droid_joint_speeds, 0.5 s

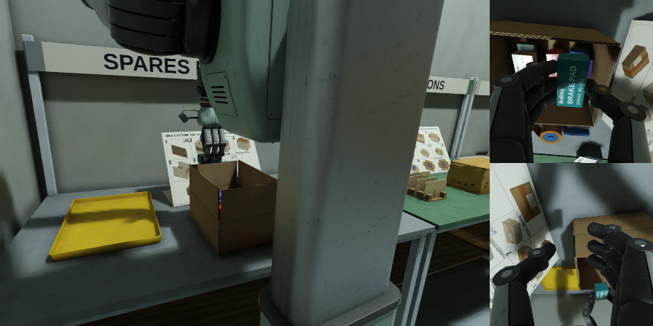R joints 102 54 -98 118 -79 11 -25, 473 -214 1095, 1 19 -98, -100 1 -1, 40, tips 0 -29 145, 23 28 147, 0 28 147, -23 28 147. L joints 110 15 -110 120 -68 10 15, 403 27 1060, 1 0 -100, 100 3 1, 30, tips 0 24 144, 23 -23 147, 0 -23 147, -23 -23 147. Torso joints 844. Base. Camera -376 304 1247, 86 -45 -25, -45 -89 3

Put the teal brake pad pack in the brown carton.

[0.00, -0.01, 0.00, 0.00, 0.00, 0.00, 0.01, 0.68, 0.000, 0.000, 0.000, 0.000, 0.000, 0.000, 0.000, 0.000, 0.000, 0.000, 0.000, 0.000, -0.05, -0.32, 0.14, -0.01, -0.03, -0.02, 0.34, 0.88, 0.000, 0.000, 0.000, 0.000, 0.000, 0.000, 0.000, 0.000, 0.000, 0.000, 0.000, 0.000, 0.000, 0.000, 0.000, 0.000]
